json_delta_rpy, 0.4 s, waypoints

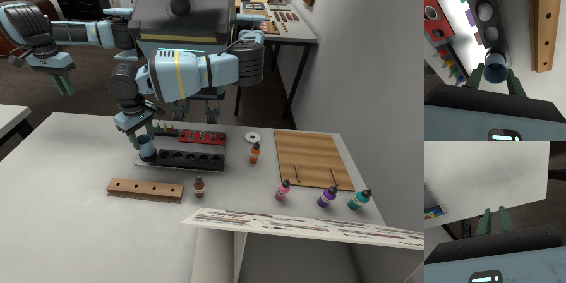R 373 -355 169, 1 0 -100, -5 -100 0, 19. L 489 -71 79, 1 0 -100, 87 -50 1, 49. Base. Camera 925 183 543, -70 -5 -71, -10 100 2

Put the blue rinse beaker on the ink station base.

{"right": {"position": {"x": 0.0, "y": 0.1, "z": 0.0}}, "left": {"position": {"x": 0.8, "y": 1.5, "z": -7.0}, "grip": 0.35}}
